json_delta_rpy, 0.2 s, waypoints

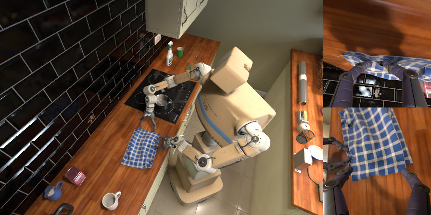R 439 -242 989, 27 40 -88, 63 -76 -15, 110, tips 0 -63 146, 0 63 147. L 405 -114 930, 52 -49 -70, 56 81 -16, 23, tips 0 20 146, 0 -19 147. Camera 625 515 2165, -24 -60 -77, -94 34 3

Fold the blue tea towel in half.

{"right": {"position": {"x": 0.1, "y": 0.1, "z": 0.0}, "thumb": {"thumb_x": 0.0, "thumb_y": 0.2, "thumb_z": 0.0}, "index": {"index_x": 0.0, "index_y": 0.8, "index_z": -0.2}}, "left": {"position": {"x": 2.6, "y": -5.5, "z": 1.1}, "thumb": {"thumb_x": 0.0, "thumb_y": 0.2, "thumb_z": 0.1}, "index": {"index_x": 0.0, "index_y": -0.4, "index_z": 0.1}}}
